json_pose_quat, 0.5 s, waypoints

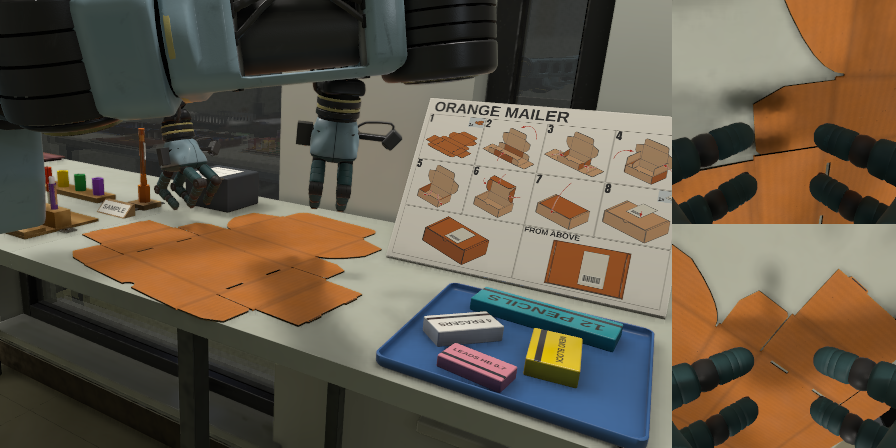R 491 -182 972, 5 11 -99, -83 -55 -10, 33, tips 19 -24 109, 19 24 109, -19 24 109, -19 -24 109. L 547 162 894, -2 -26 -97, -7 -96 26, 33, tips 19 24 109, 19 -25 109, -19 -25 109, -19 24 109. Base. Camera -158 -618 1174, 81 52 -27, 55 -83 5
{"right": {"position": [0.491, -0.182, 0.972], "rotation": [0.058, -0.880, 0.472, 0.003], "gripper": 0.033, "thumb": [0.019, -0.024, 0.109], "index": [0.019, 0.024, 0.109], "middle": [-0.019, 0.024, 0.109], "ring": [-0.019, -0.024, 0.109]}, "left": {"position": [0.547, 0.162, 0.894], "rotation": [0.130, 0.991, -0.037, -0.004], "gripper": 0.033, "thumb": [0.019, 0.024, 0.109], "index": [0.019, -0.025, 0.109], "middle": [-0.019, -0.025, 0.109], "ring": [-0.019, 0.024, 0.109]}, "base": [0.000, 0.000, 0.000]}

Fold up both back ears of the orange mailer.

{"right": {"position": [0.504, -0.171, 0.941], "rotation": [0.115, -0.983, 0.146, 0.000], "gripper": 0.034, "thumb": [0.019, -0.025, 0.109], "index": [0.019, 0.025, 0.109], "middle": [-0.019, 0.025, 0.109], "ring": [-0.019, -0.025, 0.109]}, "left": {"thumb": [0.019, 0.025, 0.109], "ring": [-0.019, 0.025, 0.109]}}
